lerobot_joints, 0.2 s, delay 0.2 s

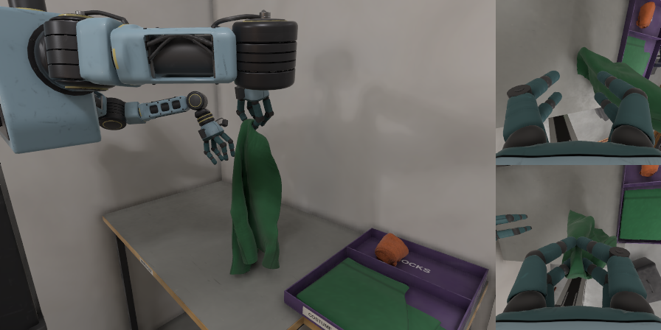R joints 85 55 -75 111 -97 84 -31, 495 -175 464, 27 16 -95, -4 -98 -18, 0, tips 19 -10 128, 19 5 128, -19 8 129, -19 -10 130. L joints 54 25 -57 83 63 -77 139, 554 55 320, 19 -36 -91, 3 -93 37, 52, tips 18 34 131, 19 -34 131, -19 -34 131, -19 34 131. Torso joints 934. Base. Camera -78 -743 574, 66 70 -27, 72 -69 -3
{"right_j1.pos": 84.8, "right_j2.pos": 54.7, "right_j3.pos": -75.1, "right_j4.pos": 111.1, "right_j5.pos": -96.6, "right_j6.pos": 84.4, "right_j7.pos": -30.8, "right_grip.pos": 0, "right_thumb_x.pos": 18.5, "right_thumb_y.pos": -9.8, "right_thumb_z.pos": 128.4, "right_index_x.pos": 18.6, "right_index_y.pos": 5.3, "right_index_z.pos": 127.5, "right_middle_x.pos": -18.6, "right_middle_y.pos": 8.4, "right_middle_z.pos": 128.7, "right_ring_x.pos": -18.6, "right_ring_y.pos": -10.3, "right_ring_z.pos": 129.5, "left_j1.pos": 53.8, "left_j2.pos": 25.3, "left_j3.pos": -56.6, "left_j4.pos": 83.4, "left_j5.pos": 62.7, "left_j6.pos": -76.9, "left_j7.pos": 138.9, "left_grip.pos": 47, "left_thumb_x.pos": 18.4, "left_thumb_y.pos": 34.1, "left_thumb_z.pos": 131.3, "left_index_x.pos": 18.6, "left_index_y.pos": -34.2, "left_index_z.pos": 131.3, "left_middle_x.pos": -18.6, "left_middle_y.pos": -34.4, "left_middle_z.pos": 131.1, "left_ring_x.pos": -18.6, "left_ring_y.pos": 33.9, "left_ring_z.pos": 131.2, "t1.pos": 934.3, "forward.pos": 0.0, "left.pos": 0.0, "turn_left.pos": 0.0}

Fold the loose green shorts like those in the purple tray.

{"right_j1.pos": 84.7, "right_j2.pos": 54.1, "right_j3.pos": -75.2, "right_j4.pos": 109.8, "right_j5.pos": -96.5, "right_j6.pos": 84.4, "right_j7.pos": -31.4, "right_grip.pos": 0, "right_thumb_x.pos": 18.5, "right_thumb_y.pos": 2.9, "right_thumb_z.pos": 122.4, "right_index_x.pos": 18.6, "right_index_y.pos": -13.3, "right_index_z.pos": 116.6, "right_middle_x.pos": -18.6, "right_middle_y.pos": -13.3, "right_middle_z.pos": 116.0, "right_ring_x.pos": -18.6, "right_ring_y.pos": 13.5, "right_ring_z.pos": 116.3, "left_j1.pos": 54.1, "left_j2.pos": 24.7, "left_j3.pos": -56.6, "left_j4.pos": 81.9, "left_j5.pos": 62.8, "left_j6.pos": -76.8, "left_j7.pos": 138.2, "left_grip.pos": 46, "left_thumb_x.pos": 18.4, "left_thumb_y.pos": 34.6, "left_thumb_z.pos": 131.2, "left_index_x.pos": 18.6, "left_index_y.pos": -34.0, "left_index_z.pos": 131.3, "left_middle_x.pos": -18.6, "left_middle_y.pos": -34.2, "left_middle_z.pos": 131.1, "left_ring_x.pos": -18.6, "left_ring_y.pos": 33.7, "left_ring_z.pos": 131.1, "t1.pos": 934.3, "forward.pos": -24.1, "left.pos": 4.6, "turn_left.pos": 0.0}
